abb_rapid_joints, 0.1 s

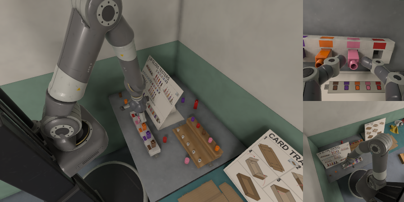R joints 23 28 25 141 -40 17 -42, 403 11 77, 3 4 -100, 33 94 5, 29, tips 0 -27 176, 30 106 170, 0 25 178, -30 106 170. Torso joints 807. Base. Camera 47 -483 831, 47 51 -72, 71 -70 -3
MoveAbsJ [23.5,27.7,24.5,140.5,-39.7,17.5,-42.4], vmax, fine, tool0;
g_MoveTo 28.8;
Set_thumb [0.0,-27.3,175.9];
Set_index [30.3,106.4,170.5];
Set_middle [0.0,24.9,178.2];
Set_ring [-30.3,105.8,170.4];
Set_torso [807.2];
Set_base [0.0,0.0,0.0];

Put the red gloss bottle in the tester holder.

MoveAbsJ [23.9,27.4,25.0,140.6,-39.5,17.8,-42.8], vmax, fine, tool0;
g_MoveTo 32.2;
Set_thumb [0.0,-29.2,175.9];
Set_index [30.3,122.4,159.5];
Set_middle [0.0,26.0,178.2];
Set_ring [-30.3,119.8,160.3];
Set_base [0.2,0.0,0.0];
